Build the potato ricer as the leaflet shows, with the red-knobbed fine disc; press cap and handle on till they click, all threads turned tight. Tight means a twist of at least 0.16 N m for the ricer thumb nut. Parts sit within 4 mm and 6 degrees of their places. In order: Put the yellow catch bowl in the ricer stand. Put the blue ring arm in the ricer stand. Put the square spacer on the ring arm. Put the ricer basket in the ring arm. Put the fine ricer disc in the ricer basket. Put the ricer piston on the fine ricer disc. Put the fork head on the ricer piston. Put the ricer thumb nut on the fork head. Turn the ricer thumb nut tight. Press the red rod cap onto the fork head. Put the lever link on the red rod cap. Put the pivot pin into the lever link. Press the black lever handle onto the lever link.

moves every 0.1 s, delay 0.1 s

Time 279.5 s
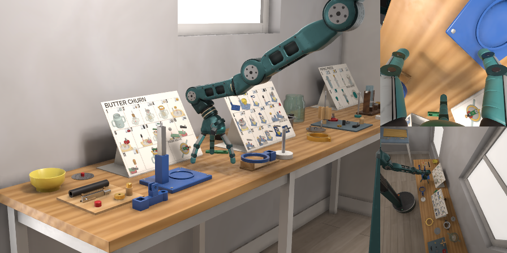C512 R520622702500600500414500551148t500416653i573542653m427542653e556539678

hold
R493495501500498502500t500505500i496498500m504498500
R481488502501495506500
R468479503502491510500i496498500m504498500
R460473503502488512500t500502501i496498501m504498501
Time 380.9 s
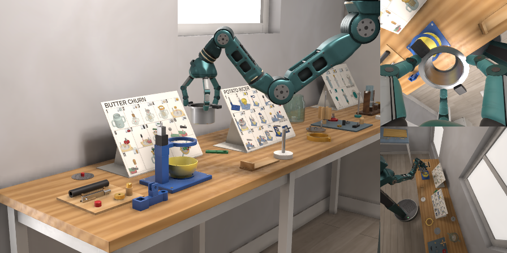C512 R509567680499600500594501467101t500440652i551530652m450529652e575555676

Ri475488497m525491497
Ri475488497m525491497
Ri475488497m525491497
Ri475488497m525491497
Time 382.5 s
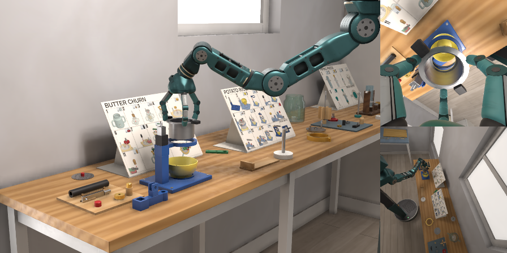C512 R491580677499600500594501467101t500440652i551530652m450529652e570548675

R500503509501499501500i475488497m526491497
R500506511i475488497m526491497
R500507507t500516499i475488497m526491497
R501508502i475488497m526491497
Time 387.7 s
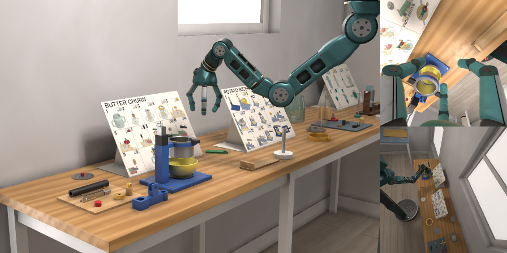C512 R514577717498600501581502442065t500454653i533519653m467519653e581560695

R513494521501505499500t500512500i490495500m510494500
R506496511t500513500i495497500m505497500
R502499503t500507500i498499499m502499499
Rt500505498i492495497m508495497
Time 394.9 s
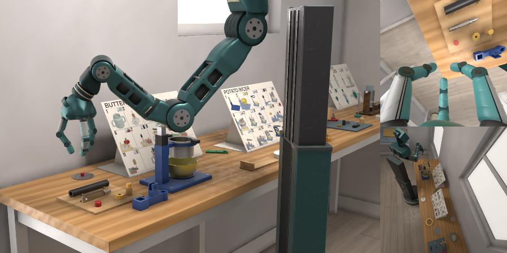C512 R420587591500600501600500502033t500475652i521512652m479512652e489565613

R506509447499489500500
R506509447500489500500
R507510448500489500500
R506509449499490500500
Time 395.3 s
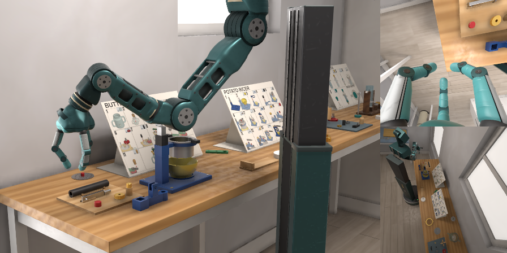C512 R423591569500600501598500518033t500475652i521512652m479512652e490561604

R506508452499490500500
R505506462499492500500
R504505473499494500500
R502503487
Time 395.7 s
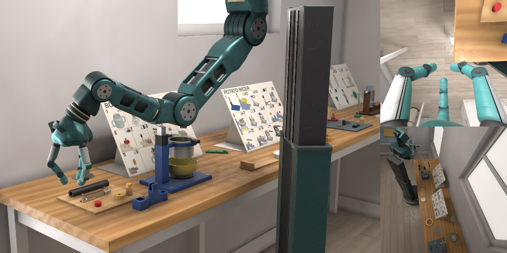C512 R425595551500600501595499531033t500475652i521512652m479512652e490556596

R500500496499499501500
hold
R500500501
hold
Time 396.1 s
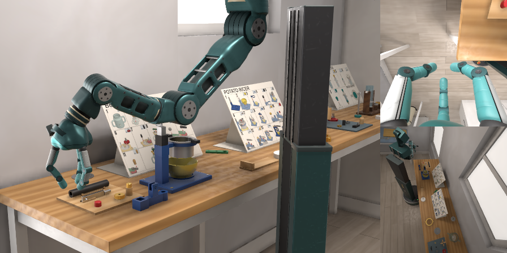C512 R426595548500600500595500532033t500475652i521512652m479512652e491556596

hold
B496500496
B484500482
B468501461
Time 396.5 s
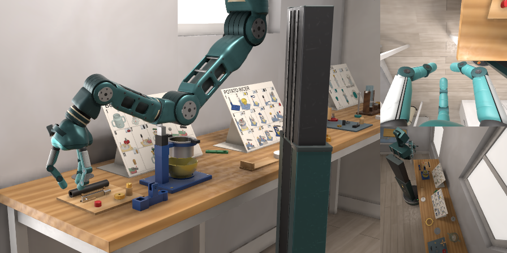C512 R426595548500600500595500532033t500475652i521512652m479512652e493556596

R504497501 B455503438
R505495503 B448504427
B449505430
B456504441
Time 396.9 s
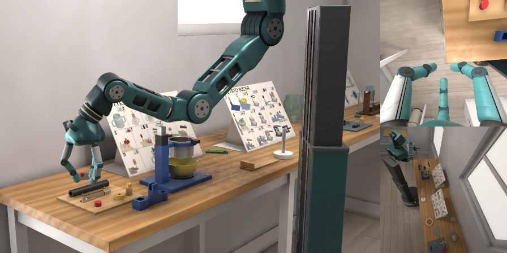C512 R434595568499600500598501519033t500475652i521512652m479512652e506556607

B470503459
B488502478
R495504498 B506502482
B521502474
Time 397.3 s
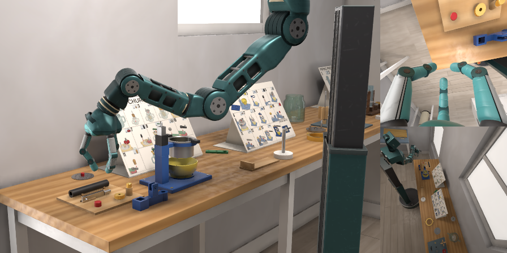C512 R438594582499600500600501509033t500475652i521512652m479512652e511556613

B534501458
R497501503 B543500444
R498501503 B548500436
R499501503 B548500435
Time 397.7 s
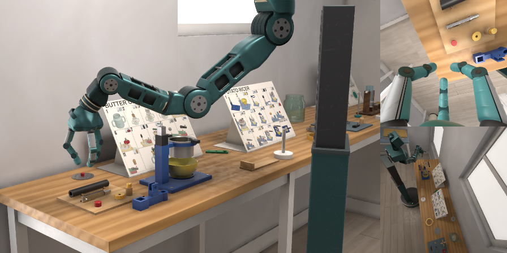C512 R417595607499600500600501495033t500475652i521512652m479512652e492556629

B543500440
B533500451
R503498498 B520501468
hold
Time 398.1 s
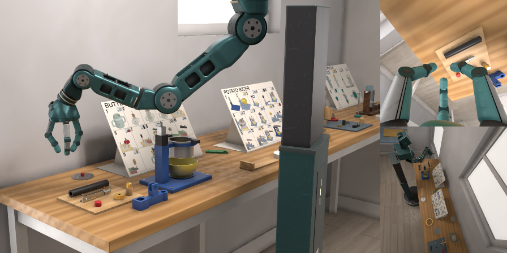C512 R397596638500600500598500480033t500475652i521512652m479512652e477556647

R504497495
hold
hold
hold
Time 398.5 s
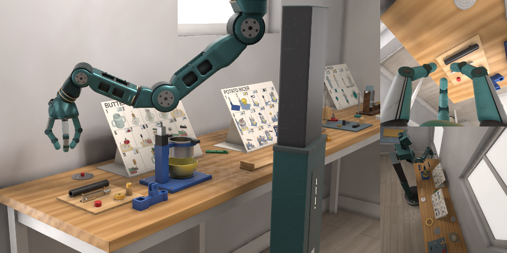C512 R398595640499600500598501479033t500475652i521512652m479512652e477556647

hold
hold
hold
hold
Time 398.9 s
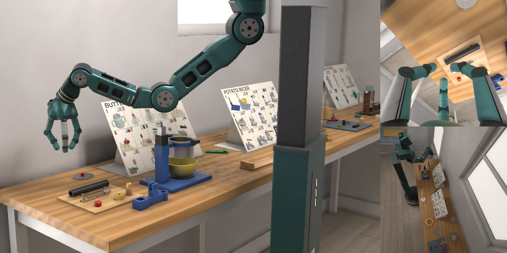C512 R397595640500600500598500479033t500475652i521512652m479512652e477556647

hold
R490500510500502500500 B500500500
R480501521500504500500
R475501534500507500500
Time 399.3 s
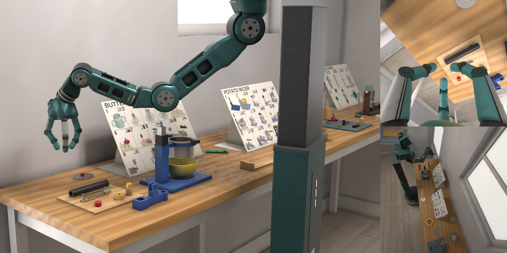C512 R395595642500600500597500477033t500475652i521512652m479512652e475553648

R476503543500508500500
R483506548500509500500
R491511550500509501500
R500517550500509501500
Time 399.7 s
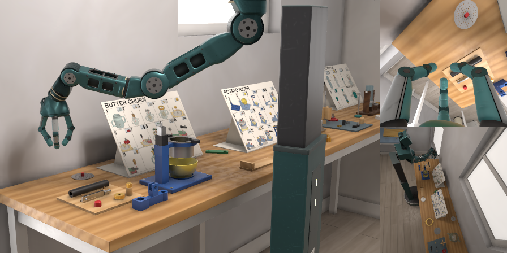C512 R386597660501600500594499466033t500475652i521512652m479512652e468545657

R508523548500508501500
R515529542500508500500
R520532537500507500500
R523535531501506500500
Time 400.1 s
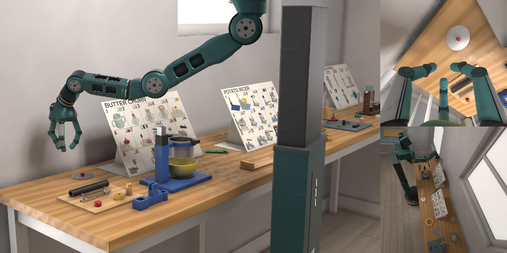C512 R390608679500600499589499455033t500475652i521512652m479512652e473551666

R523535525501506500500
R519529517500505500500
R514521511
R508512505500501500500
